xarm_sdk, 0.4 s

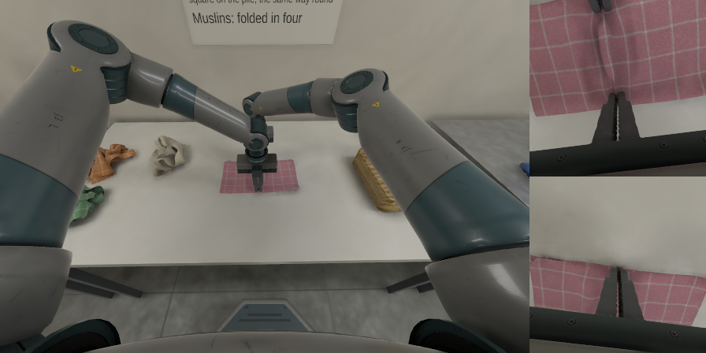R 713 32 14, -2 0 -100, 3 -100 0, 4. L 565 25 14, 6 0 -100, 3 -100 0, 4. Base. Head 0 49. Camera 133 0 576, 66 0 -75, 0 -100 0
right.set_servo_cartesian([713.2, 31.8, 13.9, -179.8, 1.0, 1.6])
right.set_gripper_position(29)
left.set_servo_cartesian([565.2, 25.2, 13.8, 179.9, -3.2, 1.8])
left.set_gripper_position(29)
base.move(0.0, 0.0, 0.0)
head.move(0.0, 48.7)

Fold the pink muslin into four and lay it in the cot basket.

right.set_servo_cartesian([713.5, 31.1, 9.8, -179.8, 1.6, 1.7])
right.set_gripper_position(0)
left.set_servo_cartesian([565.0, 25.5, 10.9, 179.9, -3.2, 1.9])
left.set_gripper_position(0)
base.move(0.0, -0.2, 0.0)
head.move(0.0, 48.6)
